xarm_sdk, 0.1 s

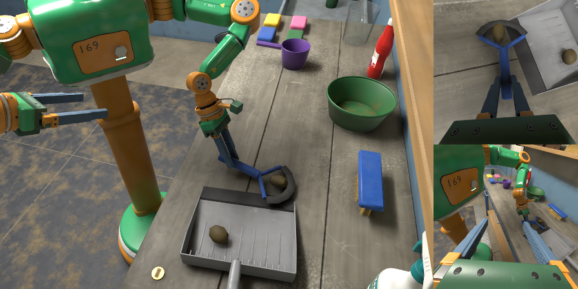R 316 -72 300, -29 84 -45, 94 35 5, 80. L 394 215 48, 45 15 -88, 58 -80 16, 23. Camera 878 -62 691, -62 30 -72, 47 88 -4
right.set_servo_cartesian([315.5, -72.4, 300.1, 173.9, -63.1, 116.0])
right.set_gripper_position(850)
left.set_servo_cartesian([394.1, 214.5, 47.8, 169.6, -26.7, 40.5])
left.set_gripper_position(240)

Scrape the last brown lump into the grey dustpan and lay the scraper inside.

right.set_servo_cartesian([315.3, -72.7, 300.1, 173.9, -63.1, 115.9])
left.set_servo_cartesian([404.5, 199.5, 52.3, 169.3, -26.7, 35.1])
left.set_gripper_position(3)
